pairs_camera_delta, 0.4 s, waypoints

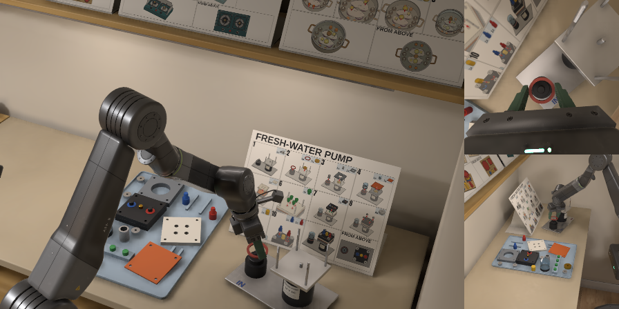R 68 237 1658, 27 76 59, 23 55 -80, 53. Base. Camera 1219, 4 -83 -56

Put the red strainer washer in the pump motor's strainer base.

position x=+0 y=+8 z=+7 grip=-13 | base forward=+0 left=+0 turn_left=+0.0
